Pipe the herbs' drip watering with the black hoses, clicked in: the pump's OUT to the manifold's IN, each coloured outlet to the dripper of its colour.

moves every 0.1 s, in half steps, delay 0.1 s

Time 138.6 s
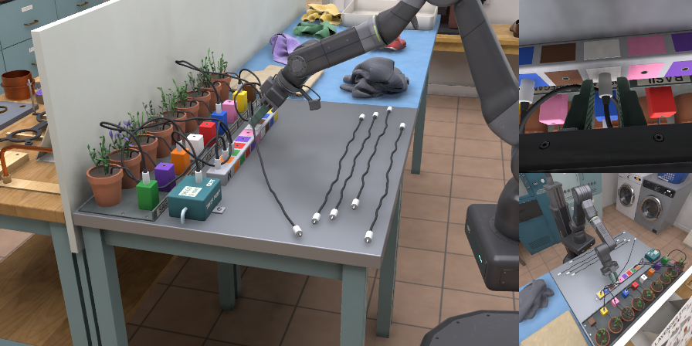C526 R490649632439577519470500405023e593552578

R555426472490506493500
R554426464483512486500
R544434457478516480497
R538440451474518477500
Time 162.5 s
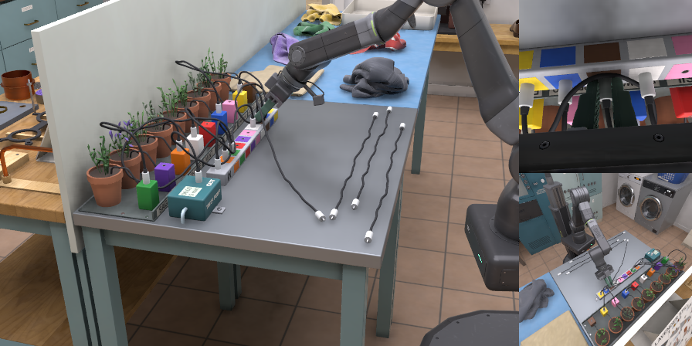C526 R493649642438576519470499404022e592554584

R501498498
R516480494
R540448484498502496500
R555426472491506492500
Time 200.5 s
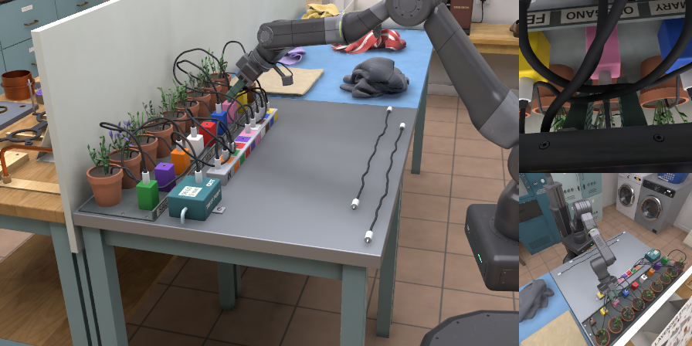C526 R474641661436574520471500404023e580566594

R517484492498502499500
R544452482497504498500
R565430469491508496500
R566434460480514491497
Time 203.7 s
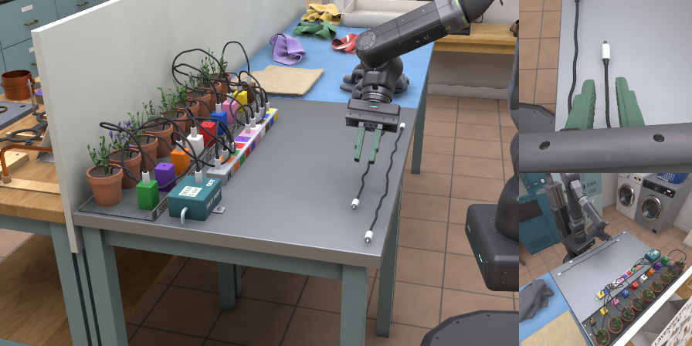C526 R548645549475568431405496530020e624539564

R485536458488510497500
R494516481494504498500
hold
hold
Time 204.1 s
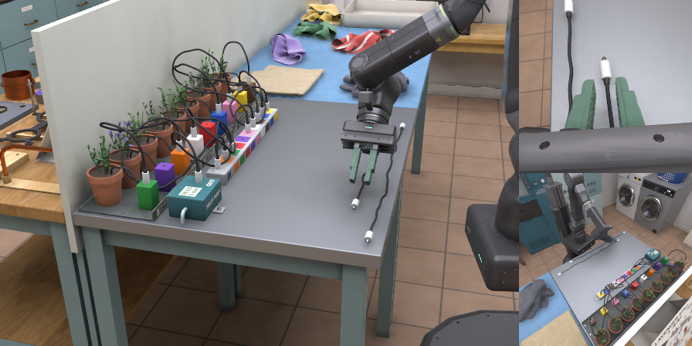C526 R546650543474564428406500534020e619540565

hold
hold
hold
R501498503
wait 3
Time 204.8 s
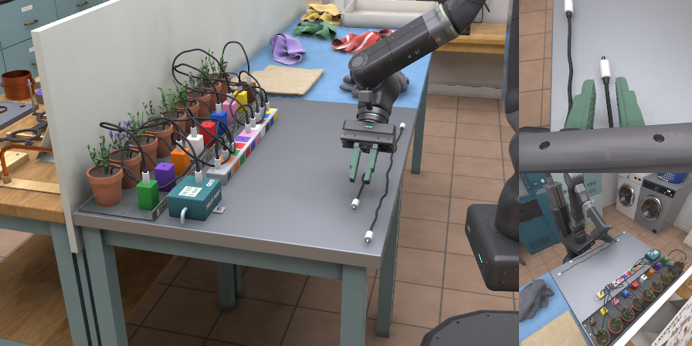C526 R546650544474564428406500534020e619540565

R492516473500496500500
R485532451500490500500
R486538454
R489532470
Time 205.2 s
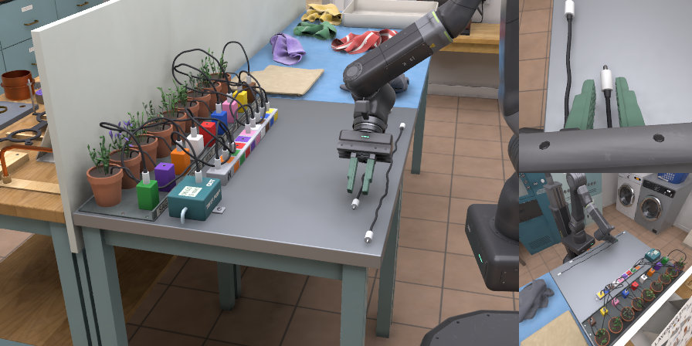C526 R543655536477564427405500530020e612542563

R496520485
R501510496
hold
R503502499500500500480
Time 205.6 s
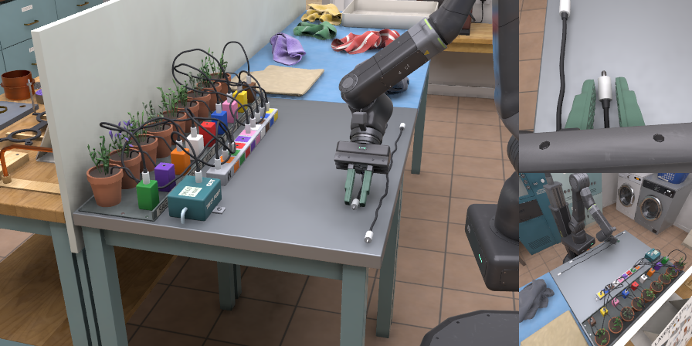C526 R543658534477564427405500530020e609543563

hold
hold
hold
hold
hold
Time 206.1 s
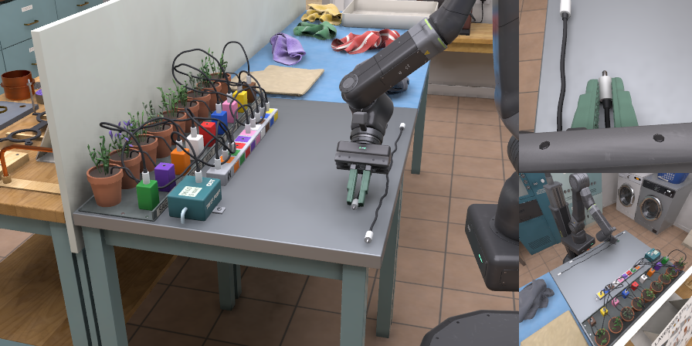C526 R543658534477564427405500530012e609543563

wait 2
R499468504509492504500
R495436511517486507500
R487440523524484511500
R477466533524480514500
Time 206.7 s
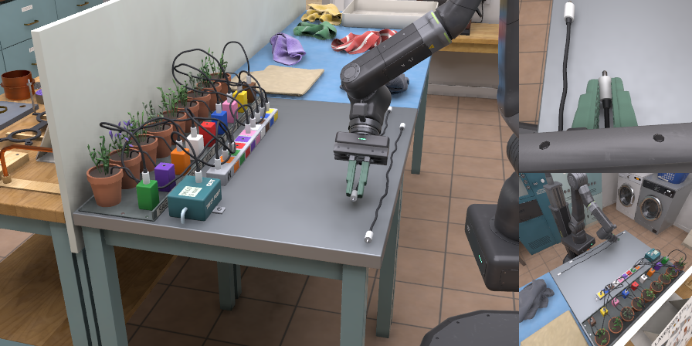C526 R541649537479571432403492522012e618540561

R474480538526478515500
R472482541527478514500
R473480540527480514500
R473482540527480514500
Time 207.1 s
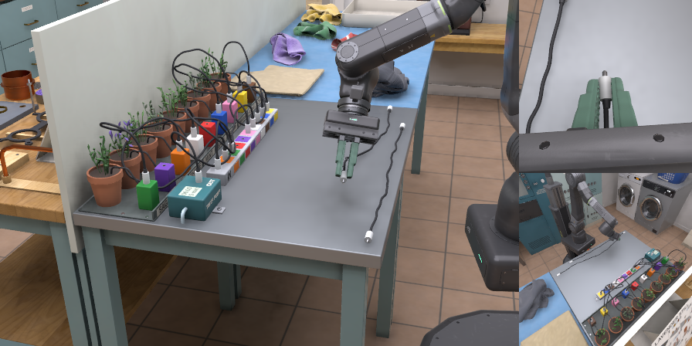C526 R535644546482581444402479502012e619540561

R472482541527478514500
R471484543527478514500
R469486545529480515500
R469486545528480516500
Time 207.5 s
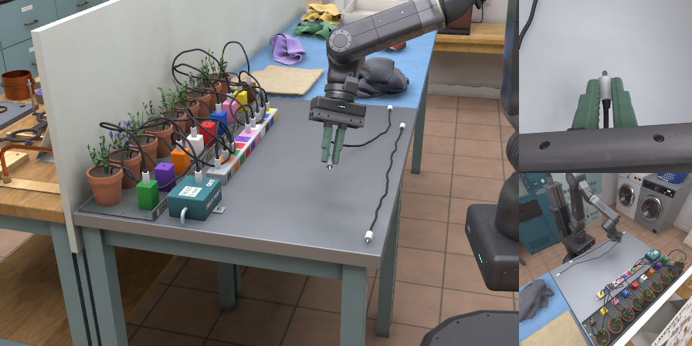C526 R529641554481588456405472484012e618540560

R467486545526478515500
R466490547527478514500
R464492548527480514500
R464492548527480514500
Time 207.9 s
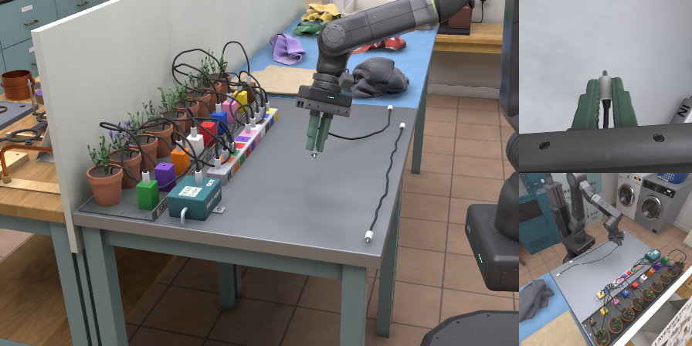C526 R522639564477593471413467463012e615541561

R463492550529478515500
R463496550529478515500
R462496552527480514500
R461496553526480515500
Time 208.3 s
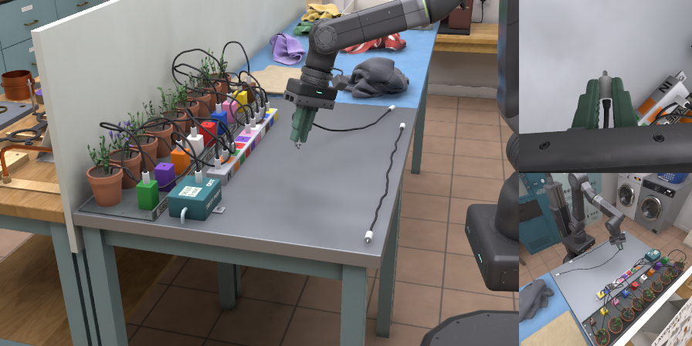C526 R513638575470595487425468443012e611542561

R461496553526480515500
R462496552529478515500
R461496551529478515500
R461494551527480514500
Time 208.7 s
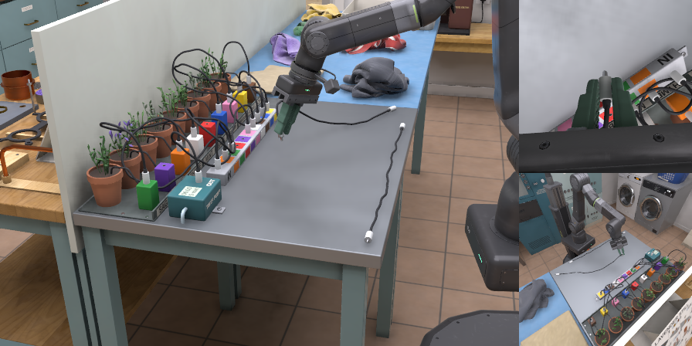C526 R504637586461592500439474425012e607544563

R460498548527480514500
R456504543528478516500
R453508536528478516500
R452514528527480514500
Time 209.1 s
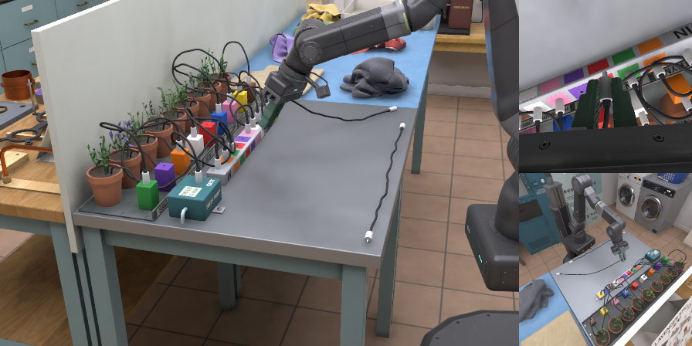C526 R494638596451586511454485412012e601546564

R451520522527480514500
R450524517524480514500
R459526513516486511500
R472526510510492507500
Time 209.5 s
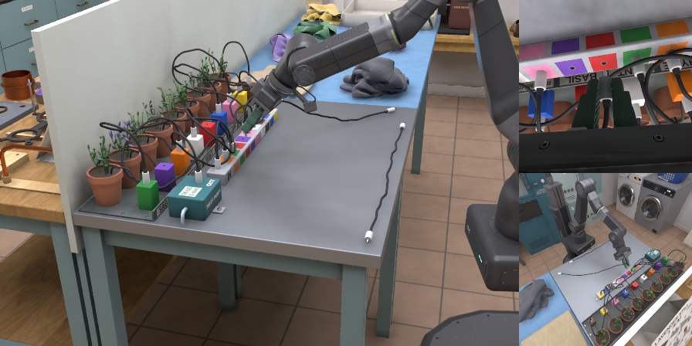C526 R483642601441578518469498405012e593550565

R487516505
hold
hold
hold
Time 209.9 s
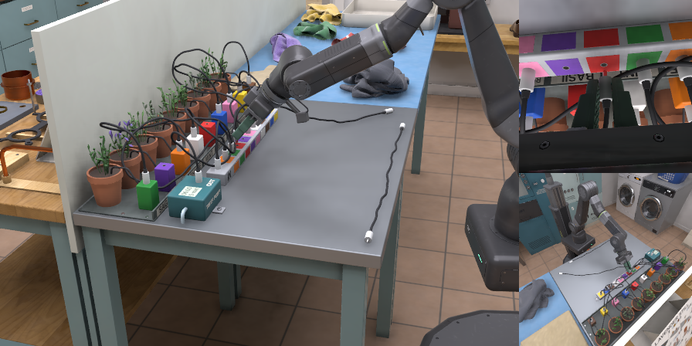C526 R480646602439577519471500404012e590552566

hold
R503502499
R504508498
R503512499
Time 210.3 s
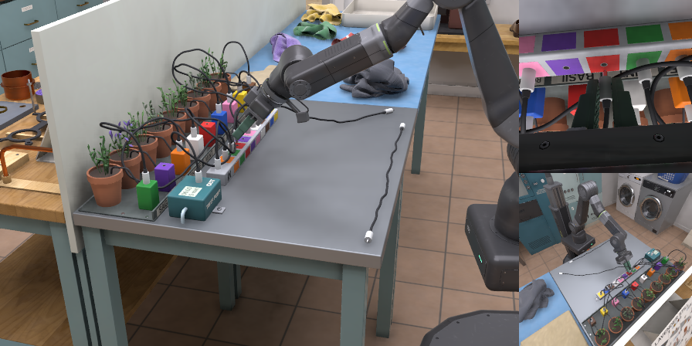C526 R481646602439577519471500404012e590552566

R501514498499500497500
R503520499498500496500
R503530499499500494500
R504542498498500492500
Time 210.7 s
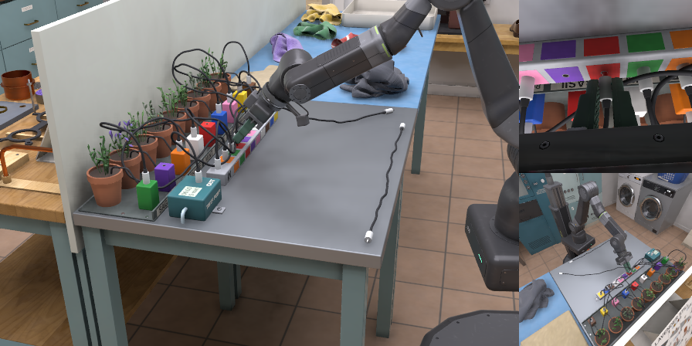C526 R480649602439577519471500404012e589553566

R504550498
R504550498497502491500
hold
R504528498497500493500
